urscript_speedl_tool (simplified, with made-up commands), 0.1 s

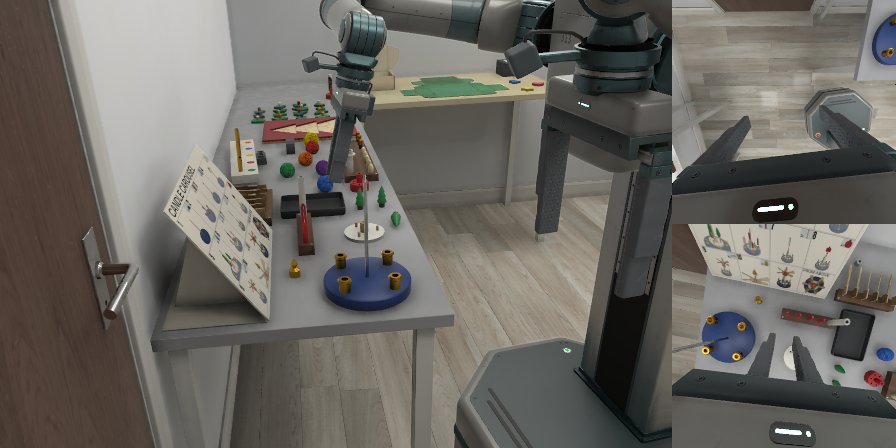R -19 374 1039, -23 97 -5, -14 1 99, 32. L 243 280 518, 0 100 0, -22 0 97, 128. Base. Camera 541, -2 42 91, 100 4 0

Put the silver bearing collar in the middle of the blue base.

right: speedl(in_tool([0.146, 0.168, 0.091, 0.01, 0.16, -0.03]), a=5)
right: rq_move(192)
left: speedl(in_tool([0.000, 0.000, 0.000, 0.00, 0.00, 0.00]), a=5)
left: rq_move(0)
set_base([0.000, 0.000, 0.00])
